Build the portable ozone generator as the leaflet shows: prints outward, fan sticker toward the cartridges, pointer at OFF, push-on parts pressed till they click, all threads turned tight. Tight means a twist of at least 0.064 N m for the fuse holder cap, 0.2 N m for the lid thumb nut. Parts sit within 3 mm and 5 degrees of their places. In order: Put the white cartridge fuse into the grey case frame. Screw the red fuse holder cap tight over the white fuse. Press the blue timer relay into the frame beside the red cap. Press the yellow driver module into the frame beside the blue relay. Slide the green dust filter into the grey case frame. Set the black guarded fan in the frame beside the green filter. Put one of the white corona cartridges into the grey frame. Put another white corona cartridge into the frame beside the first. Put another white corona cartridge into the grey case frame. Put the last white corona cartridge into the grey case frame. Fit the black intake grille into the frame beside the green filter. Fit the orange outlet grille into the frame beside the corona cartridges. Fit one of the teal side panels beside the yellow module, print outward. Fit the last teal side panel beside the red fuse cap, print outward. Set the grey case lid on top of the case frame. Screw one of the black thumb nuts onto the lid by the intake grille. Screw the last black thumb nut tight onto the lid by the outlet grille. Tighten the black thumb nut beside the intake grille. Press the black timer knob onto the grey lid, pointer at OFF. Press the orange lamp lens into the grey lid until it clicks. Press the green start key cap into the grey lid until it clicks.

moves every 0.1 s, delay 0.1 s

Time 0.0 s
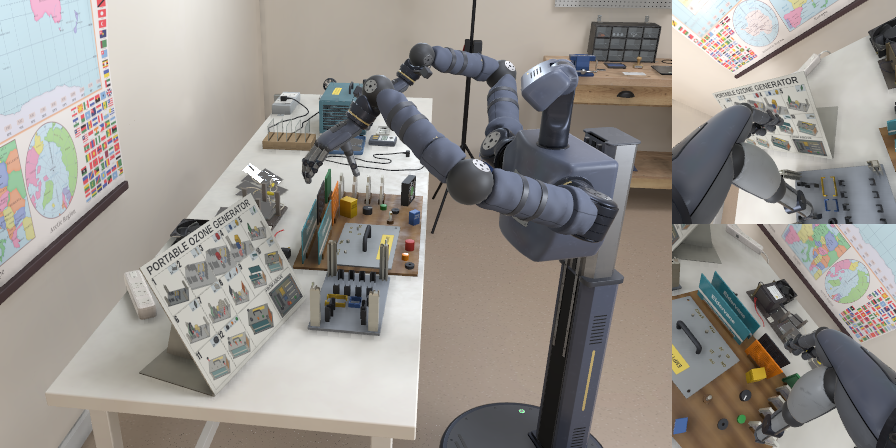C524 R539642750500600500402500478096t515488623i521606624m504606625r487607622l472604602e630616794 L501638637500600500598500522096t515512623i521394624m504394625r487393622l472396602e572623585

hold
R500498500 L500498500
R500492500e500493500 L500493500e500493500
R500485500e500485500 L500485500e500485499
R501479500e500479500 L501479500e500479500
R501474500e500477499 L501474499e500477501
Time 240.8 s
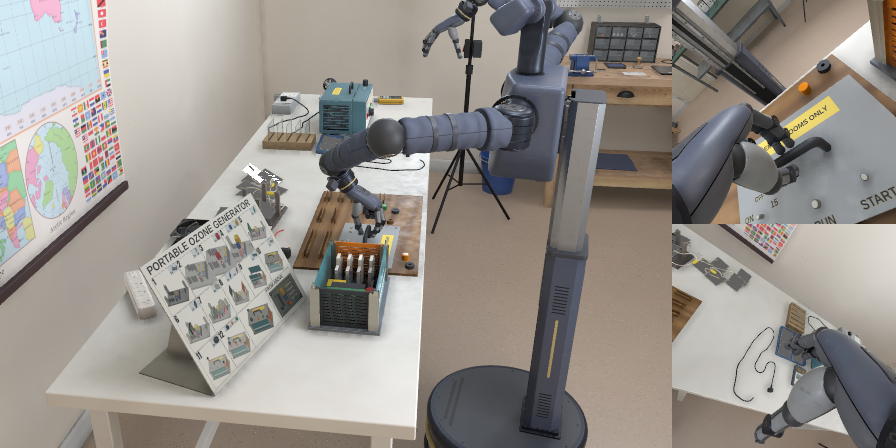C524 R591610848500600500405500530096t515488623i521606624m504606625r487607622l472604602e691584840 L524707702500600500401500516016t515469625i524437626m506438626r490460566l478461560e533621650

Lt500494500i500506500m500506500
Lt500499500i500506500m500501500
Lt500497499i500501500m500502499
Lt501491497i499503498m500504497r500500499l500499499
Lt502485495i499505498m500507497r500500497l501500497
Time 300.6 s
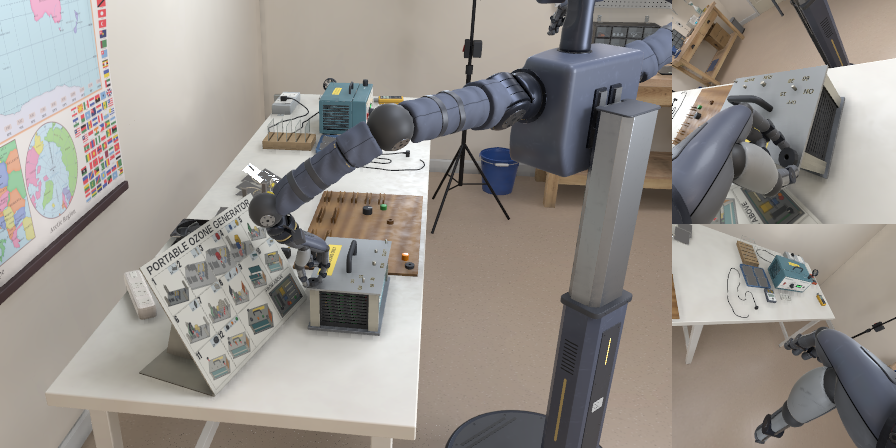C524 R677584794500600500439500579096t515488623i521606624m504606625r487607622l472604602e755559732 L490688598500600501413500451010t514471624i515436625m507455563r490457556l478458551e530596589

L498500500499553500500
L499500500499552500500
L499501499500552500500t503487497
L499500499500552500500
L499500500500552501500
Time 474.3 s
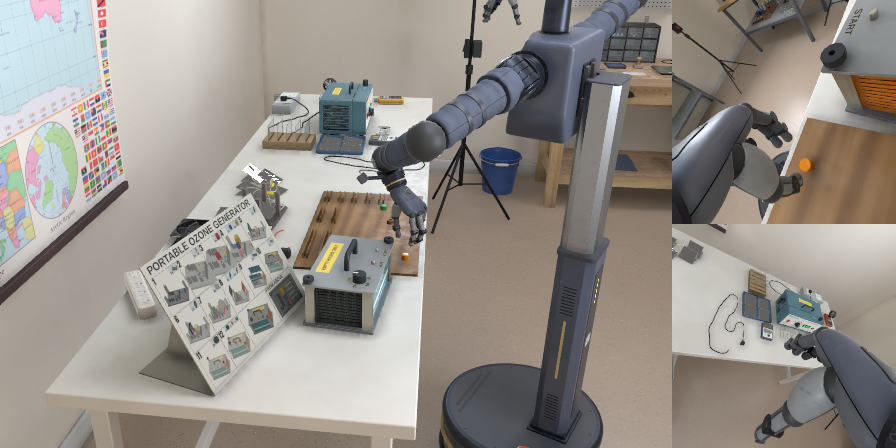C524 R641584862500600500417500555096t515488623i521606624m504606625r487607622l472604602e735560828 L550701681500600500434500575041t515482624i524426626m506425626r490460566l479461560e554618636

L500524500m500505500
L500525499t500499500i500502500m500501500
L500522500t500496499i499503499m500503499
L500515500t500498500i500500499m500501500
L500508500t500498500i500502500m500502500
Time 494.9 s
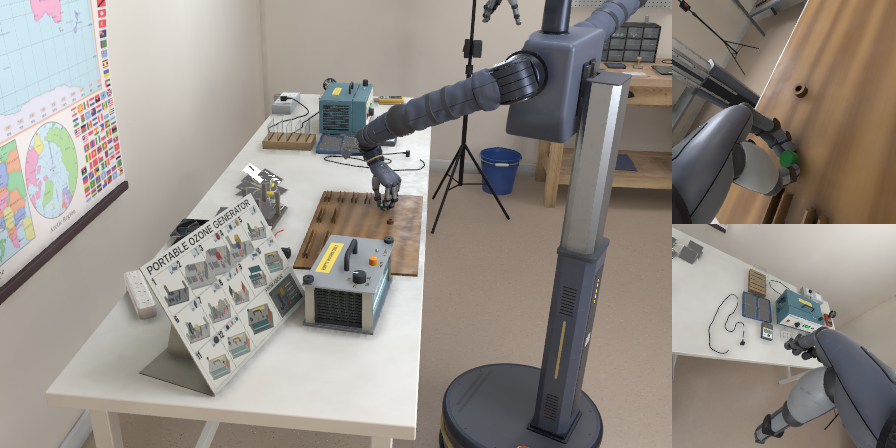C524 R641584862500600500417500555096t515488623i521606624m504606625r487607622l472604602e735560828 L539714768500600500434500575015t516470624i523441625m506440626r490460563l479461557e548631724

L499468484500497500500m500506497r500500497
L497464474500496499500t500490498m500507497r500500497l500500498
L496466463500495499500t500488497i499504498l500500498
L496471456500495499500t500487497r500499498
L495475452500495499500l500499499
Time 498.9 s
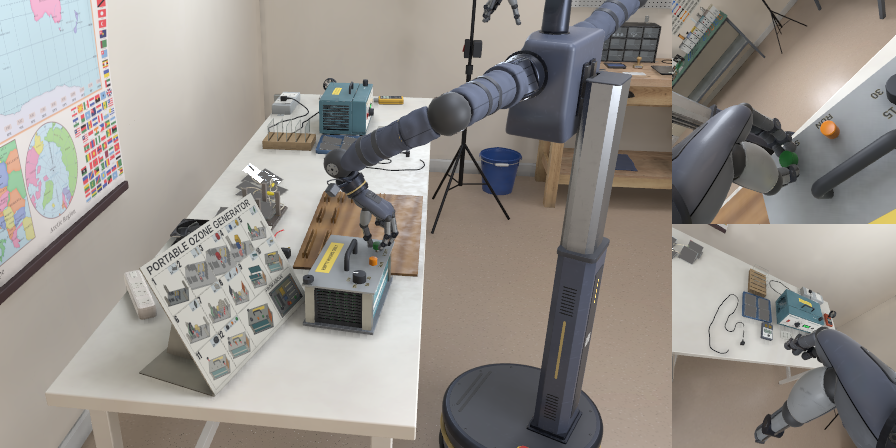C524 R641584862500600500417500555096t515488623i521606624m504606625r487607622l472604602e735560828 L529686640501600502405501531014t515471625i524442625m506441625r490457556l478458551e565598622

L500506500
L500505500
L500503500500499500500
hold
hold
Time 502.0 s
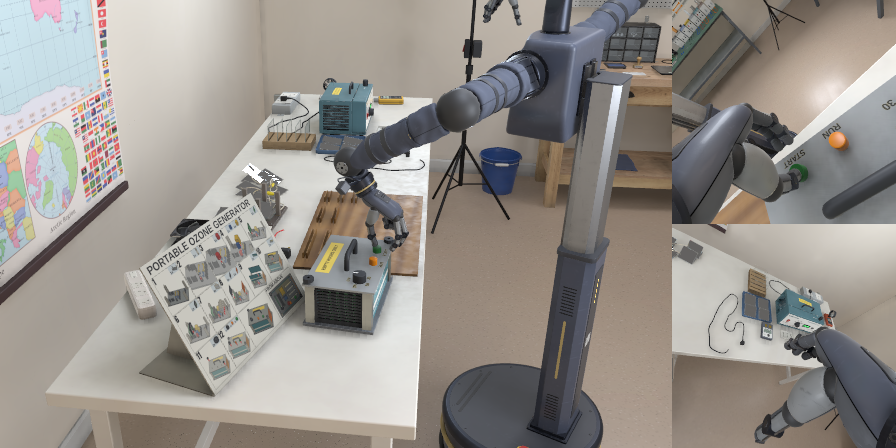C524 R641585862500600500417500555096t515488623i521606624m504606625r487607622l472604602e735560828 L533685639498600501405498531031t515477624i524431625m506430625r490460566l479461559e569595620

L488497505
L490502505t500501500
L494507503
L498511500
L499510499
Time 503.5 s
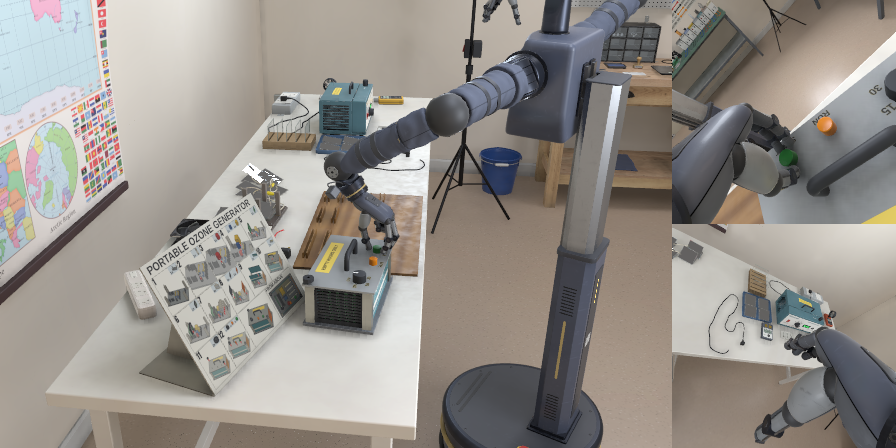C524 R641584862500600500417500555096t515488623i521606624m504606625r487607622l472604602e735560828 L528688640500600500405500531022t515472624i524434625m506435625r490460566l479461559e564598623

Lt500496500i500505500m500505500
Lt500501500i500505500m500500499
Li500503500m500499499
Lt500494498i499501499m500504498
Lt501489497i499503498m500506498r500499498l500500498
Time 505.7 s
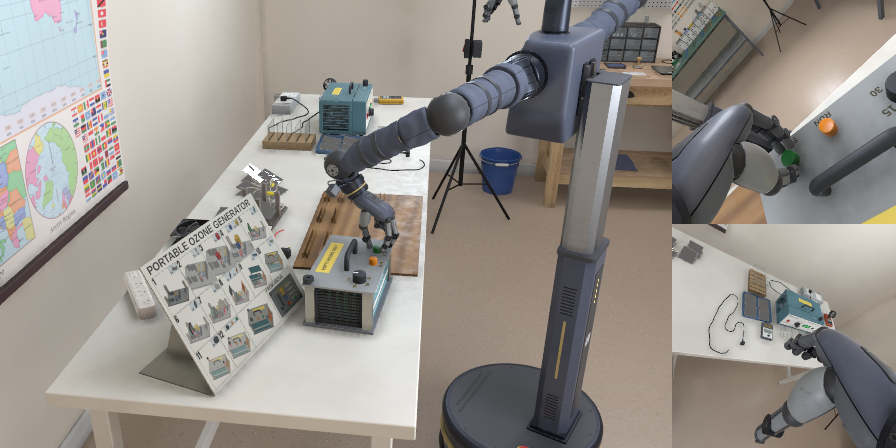C524 R641584862500600500417500555096t515488623i521606624m504606625r487607622l472604602e735560828 L528687641500600500405500531022t515472625i524436625m506434626r490460559l478461553e564598623

Lm500498499r500499505l500500505
hold
L500498500r500499503
L500491500r500500502l501500502
L500481500r500500502
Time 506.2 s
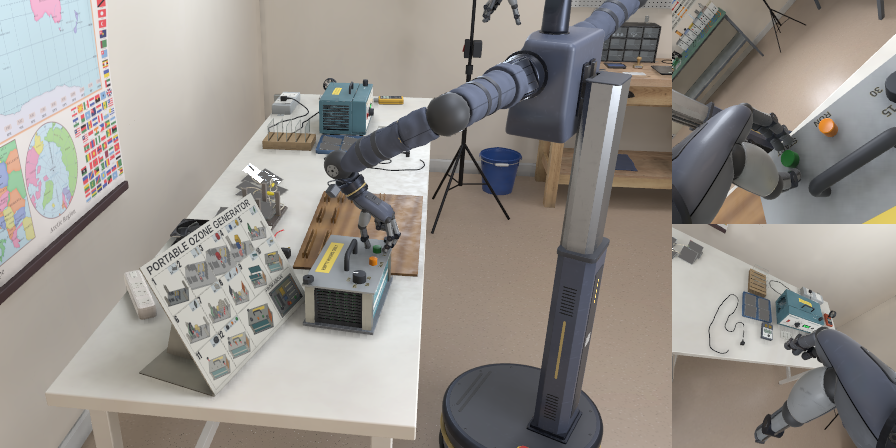C524 R641584862500600500417500555096t515488623i521606624m504606625r487607622l472604602e735560828 L528687640500600500405500531031t515476624i523430625m506430625r490459564l478461558e565598623

L500467500
L500456500
Re500500500 L501452500e514495491
L501453500
L500464500
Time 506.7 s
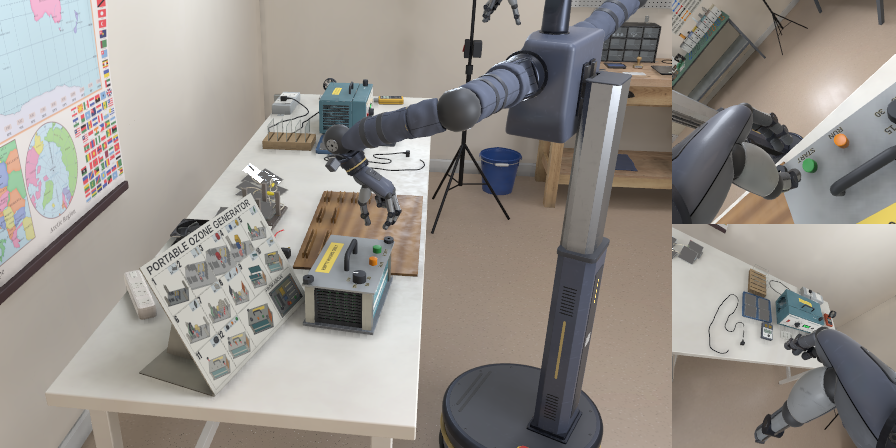C524 R641584862500600500417500555096t515488623i521606624m504606625r487607622l472604602e735560828 L528668640500600500405500531031t515476624i523430625m506430625r490459566l479461560e570594619

L500476500
L499488501
hold
hold
hold
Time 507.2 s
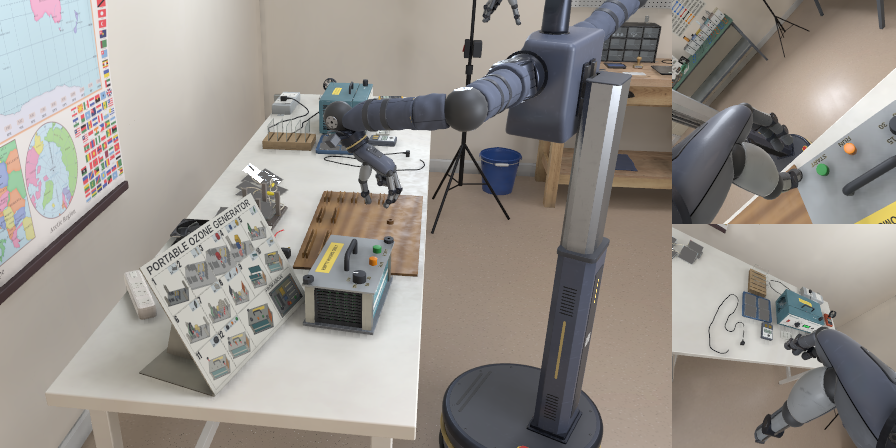C524 R641584862500600500417500555096t515488623i521606624m504606625r487607622l472604602e735560828 L528657641500600500405500531031t515476624i523430625m506430625r490459566l479461560e573594617

hold
hold
hold
L501501500
hold
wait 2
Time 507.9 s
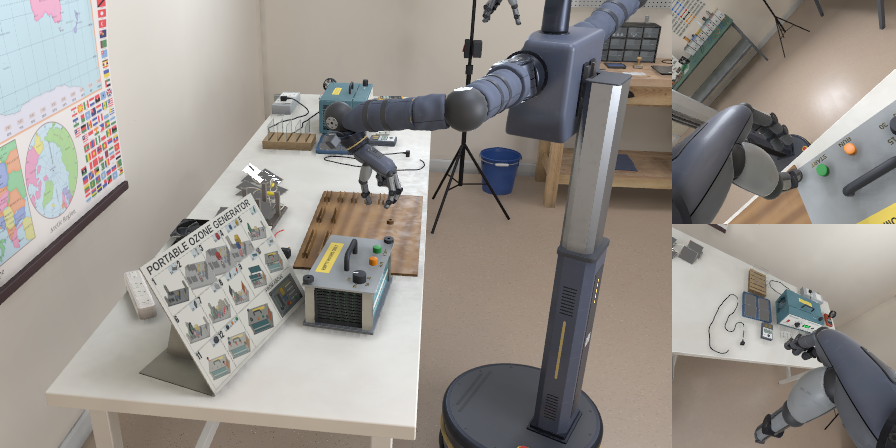C524 R641584862500600500417500555096t515488623i521606624m504606625r487607622l472604602e735560828 L529657641500600500405500531031t515476624i523430625m506430625r490459566l479461560e573594617

hold
hold
hold
hold
hold
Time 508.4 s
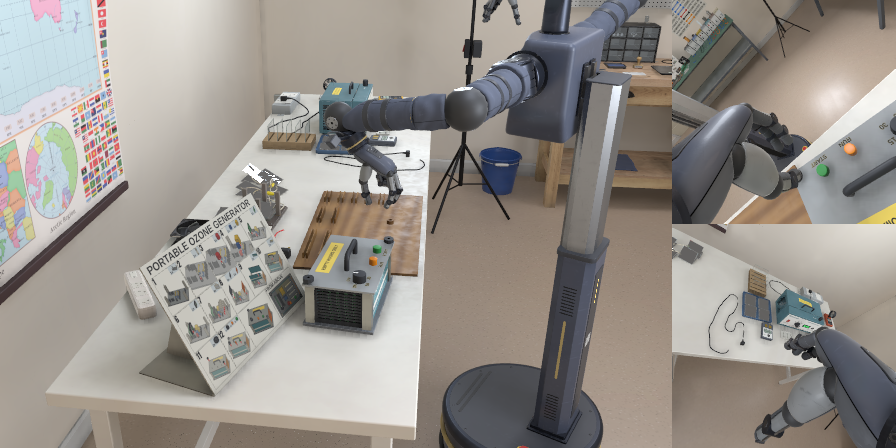C524 R641584862500600500417500555096t515488623i521606624m504606625r487607622l472604602e735560828 L529657641500600500405500531031t515476624i523430625m506430625r490459566l479461560e573594617

hold
hold
hold
hold
hold
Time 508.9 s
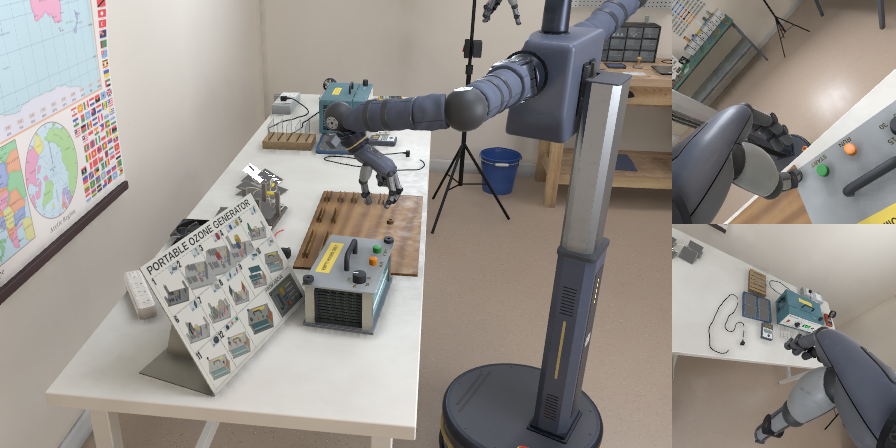C524 R641584862500600500417500555096t515488623i521606624m504606625r487607622l472604602e735560828 L529657641500600500405500531031t515476624i523430625m506430625r490459566l479461560e573594617

done
